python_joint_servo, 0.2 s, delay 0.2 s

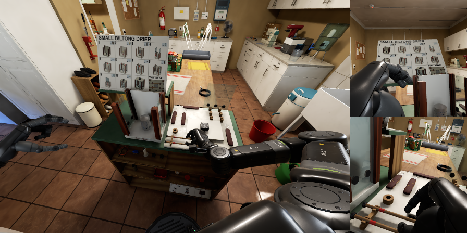R joints 45 69 -85 140 -16 -71 127, 393 -212 81, 51 33 -79, 83 -45 34, 9, tips 15 30 124, 16 64 125, 6 44 74, -10 40 66, -21 39 60. L joints 8 47 12 112 112 -50 -14, 440 249 264, 25 -83 -50, -73 18 -66, 69, tips 15 -5 125, 23 -89 126, 7 -89 126, -10 -40 66, -21 -39 60. Torso joints 378. Base. Head -20 42. Camera 70 -28 577, 70 -25 -67, -34 -94 0
right.servo_j([0.778, 1.201, -1.480, 2.438, -0.285, -1.242, 2.221])
right.gripper.move(0.009)
right.move_thumb(0.015, 0.030, 0.124)
right.move_index(0.016, 0.064, 0.125)
right.move_middle(0.006, 0.044, 0.074)
right.move_ring(-0.010, 0.040, 0.066)
right.move_little(-0.021, 0.039, 0.060)
left.servo_j([0.135, 0.817, 0.203, 1.948, 1.954, -0.864, -0.252])
left.gripper.move(0.069)
left.move_thumb(0.015, -0.005, 0.125)
left.move_index(0.023, -0.089, 0.126)
left.move_middle(0.007, -0.089, 0.126)
left.move_ring(-0.010, -0.040, 0.066)
left.move_little(-0.021, -0.039, 0.060)
torso.move(0.378)
base.move(0.000, 0.000, 0.000)
head.move(-0.342, 0.737)

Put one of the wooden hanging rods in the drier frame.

right.servo_j([0.774, 1.142, -1.532, 2.358, -0.330, -1.234, 2.252])
right.move_index(0.015, 0.064, 0.125)
right.move_middle(0.006, 0.043, 0.074)
right.move_ring(-0.010, 0.040, 0.067)
left.move_little(-0.022, -0.039, 0.059)
head.move(-0.340, 0.736)
